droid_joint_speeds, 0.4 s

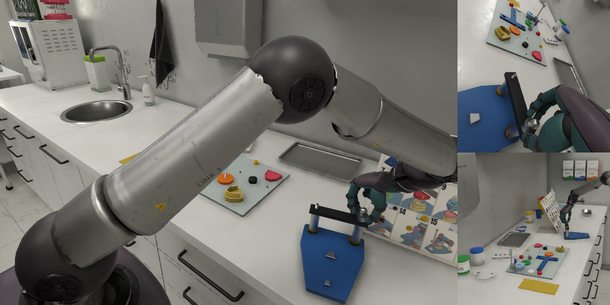R joints 37 54 2 62 37 73 -111, 588 -248 108, 0 -1 -100, 48 88 0, 23, tips 15 27 124, 24 65 125, 7 65 125, -10 40 66, -21 39 59. Torso joints 680. Base. Camera -3 -321 549, 68 56 -48, 63 -78 -1

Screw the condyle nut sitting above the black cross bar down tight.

[-0.06, -0.45, -0.14, 0.85, 0.50, -1.11, 0.73, 0.95, 0.003, 0.018, -0.004, 0.000, -0.012, -0.002, -0.001, -0.012, -0.002, 0.000, 0.000, -0.010, 0.002, 0.001, -0.008, 0.001, 0.000, 0.000, 0.000]
